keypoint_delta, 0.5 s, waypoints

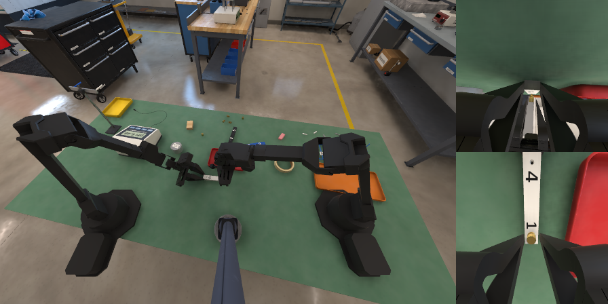R -10 621 299, 2 100 2, 5 -2 100, 21. L -116 643 312, 82 56 -12, 15 -1 99, 19. Head 0 55. Camera 1508, 0 82 57, 100 0 0

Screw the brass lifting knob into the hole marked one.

R500500500529500510471500490 L499500500499500495501500504
